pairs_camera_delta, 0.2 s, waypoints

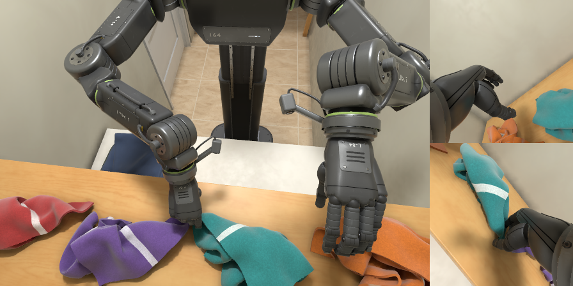R -39 154 550, 9 48 87, 11 87 -48, 10, tips 13 28 105, 12 66 105, 5 36 62, -8 34 55, -18 33 50. L 151 107 331, 1 84 54, 17 -53 83, 62, tips 12 -2 104, 17 -77 106, 4 -77 105, -10 -77 102, -23 -78 91. Base. Camera 977, -9 -46 -88

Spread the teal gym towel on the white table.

R: position x=+0 y=+0 z=+2 rotation rx=+0.4 ry=-0.1 rz=+0.0 grip=-7 thumb thumb_x=+0 thumb_y=+5 thumb_z=+0 index index_x=+0 index_y=-5 index_z=+0 middle middle_x=+0 middle_y=+0 middle_z=+0 ring ring_x=+0 ring_y=+0 ring_z=-1 little little_x=+1 little_y=+0 little_z=-1 | L: position x=+0 y=+0 z=+0 | base forward=+0 left=+0 turn_left=+0.0
